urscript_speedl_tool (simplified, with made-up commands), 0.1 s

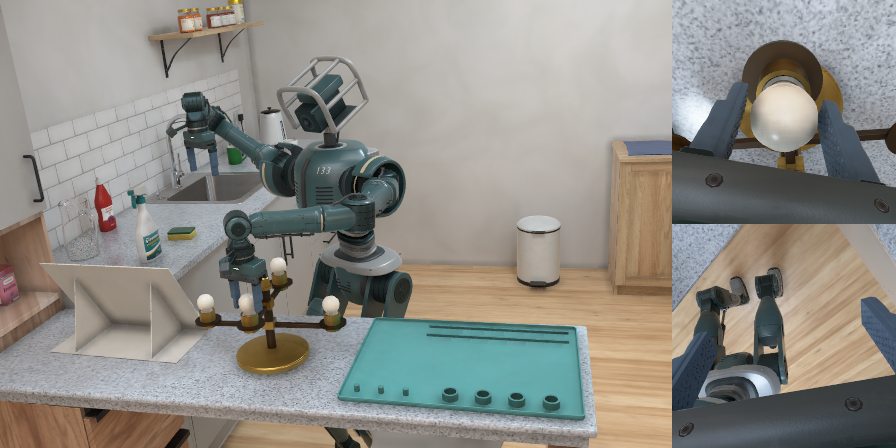R -454 483 2087, 0 100 0, -69 0 72, 110. L -278 705 1544, 0 100 1, -86 -1 50, 53. Base. Camera 920, -3 32 95, 100 9 0

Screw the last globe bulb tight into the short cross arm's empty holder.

right: speedl(in_tool([0.000, 0.000, 0.000, 0.00, 0.00, 0.00]), a=5)
right: rq_move(0)
left: speedl(in_tool([-0.001, 0.001, 0.003, -0.02, -0.09, -2.03]), a=5)
left: rq_move(131)
set_base([0.000, 0.000, 0.00])
